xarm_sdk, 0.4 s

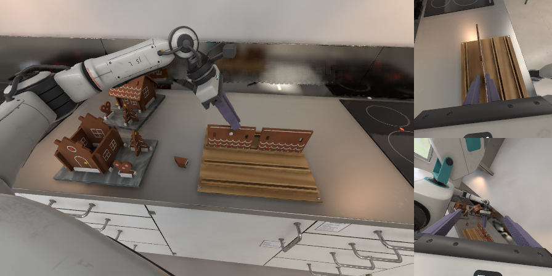R 234 -238 414, 36 93 -7, 88 -32 35, 128. L 547 130 122, 19 -51 -84, -94 -35 0, 17. Base. Head 25 44. Camera 144 35 454, 64 31 -70, 43 -90 0
right.set_servo_cartesian([233.5, -238.4, 413.5, 101.2, -69.0, 148.1])
right.set_gripper_position(850)
left.set_servo_cartesian([547.0, 130.1, 121.9, -180.0, -33.1, -69.6])
left.set_gripper_position(112)
base.move(0.0, 0.0, 0.0)
head.move(25.4, 44.5)

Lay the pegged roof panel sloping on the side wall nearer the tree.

right.set_servo_cartesian([233.6, -238.4, 413.5, 101.3, -69.0, 148.0])
left.set_servo_cartesian([551.5, 116.6, 99.6, -180.0, -33.1, -69.6])
base.move(-0.2, 0.0, 0.0)
head.move(25.3, 44.4)
